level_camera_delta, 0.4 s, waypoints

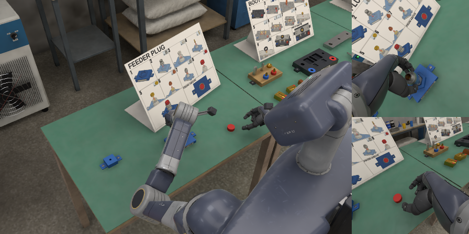R 276 998 964, -69 71 17, 23 0 97, 27, tips 16 18 124, 15 76 125, 6 43 75, -10 40 66, -21 39 59. L 17 990 908, 0 100 1, 25 1 -97, 37, tips 15 -21 125, 24 -72 125, 6 -73 125, -10 -40 61, -21 -40 55. Base. Camera 1051, 0 71 71, 100 0 0

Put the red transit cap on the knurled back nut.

R500500500500500500501t500500500i500500500m500500500r500500499l500500500 L500501500499405500499t500499500i500501500m500500500r500500504l500500504 B500500500
